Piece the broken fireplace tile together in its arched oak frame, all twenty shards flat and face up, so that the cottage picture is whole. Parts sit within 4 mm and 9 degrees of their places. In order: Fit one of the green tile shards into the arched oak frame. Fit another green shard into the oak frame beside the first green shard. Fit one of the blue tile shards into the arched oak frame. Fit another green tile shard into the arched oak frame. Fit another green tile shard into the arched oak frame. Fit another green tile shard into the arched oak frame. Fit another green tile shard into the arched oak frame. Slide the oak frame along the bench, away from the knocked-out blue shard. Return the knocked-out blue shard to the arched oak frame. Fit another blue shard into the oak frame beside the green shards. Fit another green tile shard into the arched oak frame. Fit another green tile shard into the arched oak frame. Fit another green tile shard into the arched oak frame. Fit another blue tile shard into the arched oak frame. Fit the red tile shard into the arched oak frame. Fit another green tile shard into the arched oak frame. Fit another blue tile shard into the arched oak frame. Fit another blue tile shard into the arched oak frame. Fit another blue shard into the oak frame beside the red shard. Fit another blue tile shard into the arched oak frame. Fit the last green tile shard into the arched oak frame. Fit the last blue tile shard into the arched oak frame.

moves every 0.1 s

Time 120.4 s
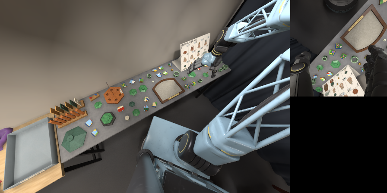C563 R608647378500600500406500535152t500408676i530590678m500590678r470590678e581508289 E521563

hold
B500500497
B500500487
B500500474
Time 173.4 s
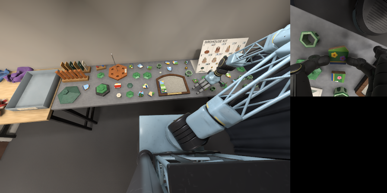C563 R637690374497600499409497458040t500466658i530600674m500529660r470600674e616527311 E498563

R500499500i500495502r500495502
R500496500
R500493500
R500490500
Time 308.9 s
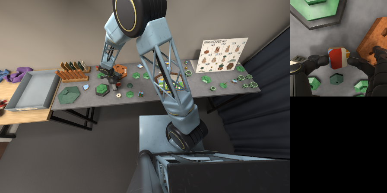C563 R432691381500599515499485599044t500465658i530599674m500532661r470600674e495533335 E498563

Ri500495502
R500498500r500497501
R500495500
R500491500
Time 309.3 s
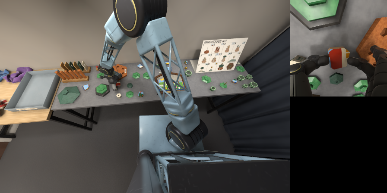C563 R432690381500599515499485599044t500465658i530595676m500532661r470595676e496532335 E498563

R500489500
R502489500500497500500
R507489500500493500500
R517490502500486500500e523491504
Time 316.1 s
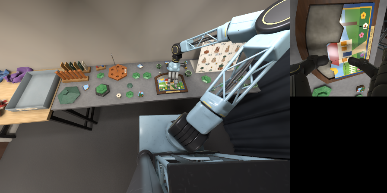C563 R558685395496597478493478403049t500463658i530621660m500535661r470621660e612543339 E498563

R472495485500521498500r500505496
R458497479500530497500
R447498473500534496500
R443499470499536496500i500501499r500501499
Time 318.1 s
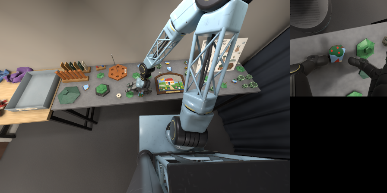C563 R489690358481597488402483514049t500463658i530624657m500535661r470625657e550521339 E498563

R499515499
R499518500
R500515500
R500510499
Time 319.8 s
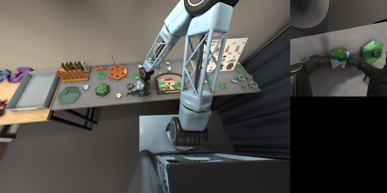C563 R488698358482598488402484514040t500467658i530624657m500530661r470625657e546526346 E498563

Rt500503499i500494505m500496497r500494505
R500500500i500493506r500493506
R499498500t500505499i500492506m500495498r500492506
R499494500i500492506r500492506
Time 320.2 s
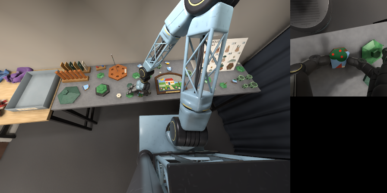C563 R488697358482598487402483514040t500468658i530616663m500530660r470616664e546526345 E498563

R500490500t500503499i500492506m500496499r500492506
R501487500i500493505m500497499r500493505
R501486500r500497502
R500488500i500498501
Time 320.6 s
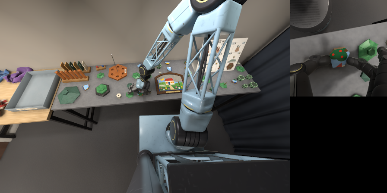C563 R489692358481598488402483513039t500468658i530609669m500531660r470609669e548523342 E498563

hold
Rt500503499m500496499r500499500
Ri500499501r500498501
Rt500504498i500497502m500495498r500496502
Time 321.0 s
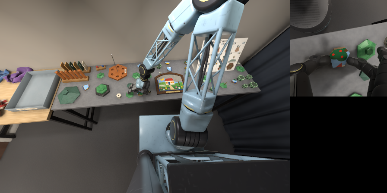C563 R488691358481597488402483513039t500468658i530608669m500531660r470608669e549522341 E498563

R501498500i500494503r500495503
R500495500i500495503m500494498r500494503
R500492500i500495502r500495503
R500490500i500497502
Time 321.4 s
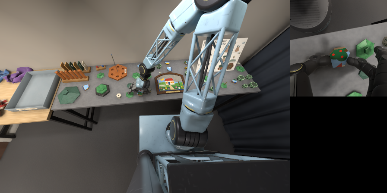C563 R488689358481597488402483514039t500468658i530602673m500531661r470602673e550521339 E498563

R502490501500498500500
R506491502500495500500
R517493508500489500500
R531495515501480501500
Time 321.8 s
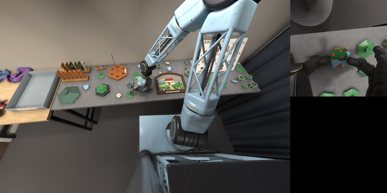C563 R493686360483598486401483502039t500468658i530601674m500531661r470601673e554519337 E498563

R544496521502474501500
R552497524502471501500
R555497526502471501500
R558499527502470501500
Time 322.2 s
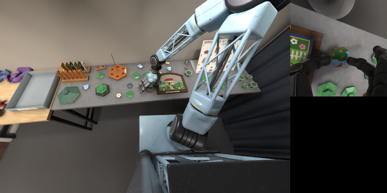C563 R514684370488598483409482462039t500468658i530601674m500531661r470601673e572522338 E498563

R560500528502469500500
R561500528502469500500
R561501528501469501500
R561503528501469501500
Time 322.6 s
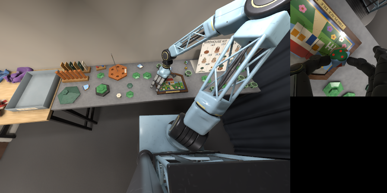C563 R539685381494598481435481426039t500468658i530601674m500531661r470601673e590528337 E498563

R561504529502469501500
R560505529502469502500
R558505527501469502500
R553507525501470501500
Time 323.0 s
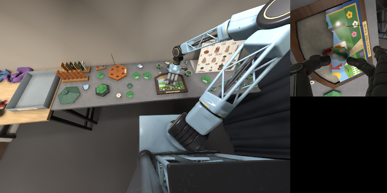C563 R564687393499598481474481405039t500468658i530601674m500531661r470601673e606536336 E498563

R542507521501474501500
R526507513501482500500
R513506506501490500500
hold
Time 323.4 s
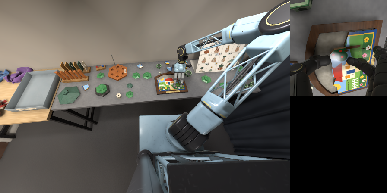C563 R574689397502598482497482402039t500468658i530601674m500531661r470601673e615542336 E498563

R500500501
hold
R499500500500500499500
hold
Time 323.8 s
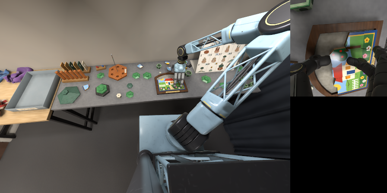C563 R574689398503598482497482402039t500468658i530601674m500531661r470601673e614542337 E498563

hold
hold
R500502500500500501500
R500504500499500503500
R500506500
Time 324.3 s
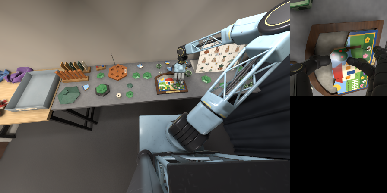C563 R574690398501598482497482402039t500468658i530601674m500531661r470601673e615543337 E498563

R500506500
R499505500
R500504500
R500504500e503505502
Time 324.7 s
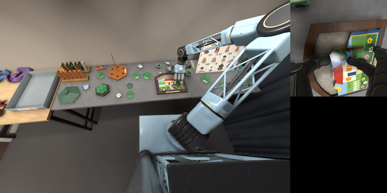C563 R574692398500598481497481402039t500468658i530601674m500531661r470601673e616545338 E498563

R500504499
R500503498
R499501497
hold
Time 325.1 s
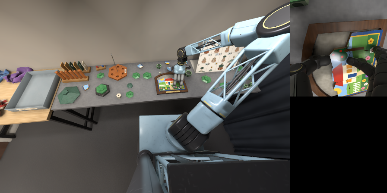C563 R574694397500598481497481402039t500468658i530601674m500531660r470601673e617546338 E498563

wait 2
Rt500502499m500497499
Rt500499500m500499500
Rm500501500
Rt500499500
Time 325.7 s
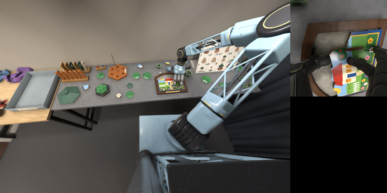C563 R574694397500598481497481402040t500468658i530601674m500531660r470601673e617546338 E498563

Rt500498500m500502500
Rm500502500
Rt500497500i500503498m500502500r500503498
Ri500513492r500513492
Ri500516490r500516490
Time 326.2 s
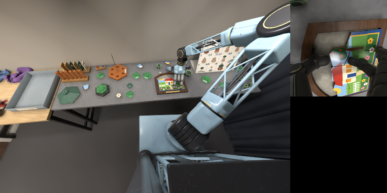C563 R574694397500598481497481402045t500465658i530608669m500533661r470608669e617546338 E498563

Ri500517488r500517488
R500499500i500512491r500511491
R500496500i500508494r500507494
R500491500r500504496
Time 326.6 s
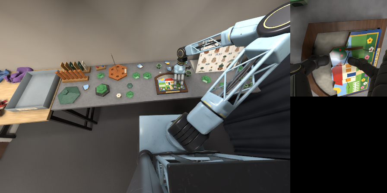C563 R574693397500598481497481402046t500465658i530624658m500533661r470622659e617545338 E498563

R500487500i500501499r500503498
R500485500i500502498
R500487500
R500491500500502500500
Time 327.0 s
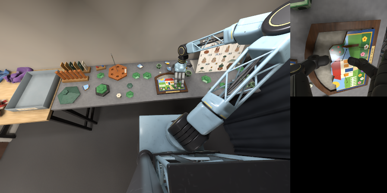C563 R574687397500598481497481402046t500465658i530623659m500533661r470625657e616542335 E498563

R500495502501506500500i500503497
R500498506502516499500
R501499512504528497500
R501499518505538495500
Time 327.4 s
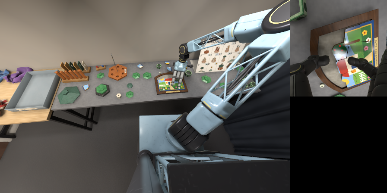C563 R574686400498599485469486406046t500465658i530622659m500533661r470625657e613539334 E498563

R501498522505542494500
R502498524505544494500
R502498524504544493500
R501497524503544492500
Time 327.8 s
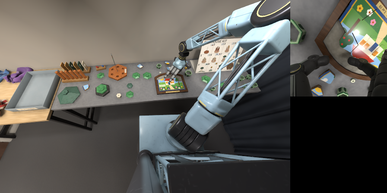C563 R575686410500600492418495443046t500465658i530622659m500533661r470625657e602535338 E498563

R500498525502543492500
R501498525500543492500e472501518
R502498525499544492500e474505521
R502498525498544492500e474508522
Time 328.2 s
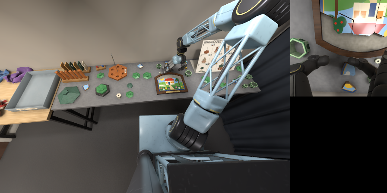C563 R575685420505599490400505502046t500465658i530622659m500533661r470625657e590535345 E498563

R501498525497544492500e475512524
R501499524495543493500
R502499522494541494500
R502499517495534495500
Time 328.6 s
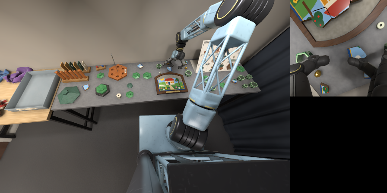C563 R576684429505598479420516557046t500465658i530622659m500533661r470625657e582541355 E498563

R501499510497522497500
R500499504499511499500
R500500501
R500500500500501500500
